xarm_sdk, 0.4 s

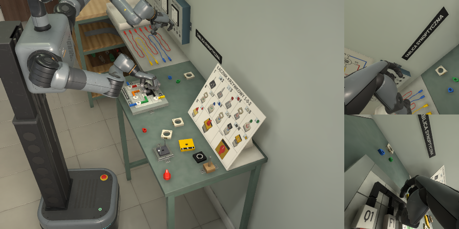R 480 156 26, 20 -41 -89, 98 6 20, 4, tips 17 32 107, 25 61 109, 6 44 73, -13 40 65. L 539 329 292, -9 33 -94, -86 -50 -10, 38, tips 17 -9 116, 27 -84 117, 6 -43 74, -13 -40 67. Camera 538 -1415 1292, 2 74 -67, 100 -4 -1
right.set_servo_cartesian([480.2, 155.7, 26.3, 167.5, 24.1, 88.0])
right.set_gripper_position(38)
right.move_thumb(17.3, 31.8, 107.2)
right.move_index(25.3, 61.3, 109.1)
right.move_middle(5.6, 43.9, 73.5)
right.move_ring(-13.1, 40.2, 65.1)
left.set_servo_cartesian([539.0, 328.9, 291.9, -174.0, 18.9, -57.7])
left.set_gripper_position(341)
left.move_thumb(16.8, -8.7, 115.8)
left.move_index(27.2, -83.9, 116.7)
left.move_middle(5.6, -43.5, 74.4)
left.move_ring(-13.1, -40.1, 66.7)

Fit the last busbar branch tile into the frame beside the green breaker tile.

right.set_servo_cartesian([479.5, 149.2, 73.7, 168.0, 23.7, 89.1])
right.set_gripper_position(84)
right.move_thumb(17.4, 25.7, 107.2)
right.move_index(25.8, 66.8, 109.1)
right.move_middle(5.6, 43.8, 74.9)
right.move_ring(-13.2, 40.4, 65.9)
left.set_servo_cartesian([539.1, 328.8, 291.9, -174.0, 19.0, -57.7])
left.move_thumb(16.9, -8.6, 115.8)
left.move_index(26.9, -83.9, 116.7)
left.move_middle(5.6, -43.5, 74.5)
left.move_ring(-13.2, -40.0, 66.1)
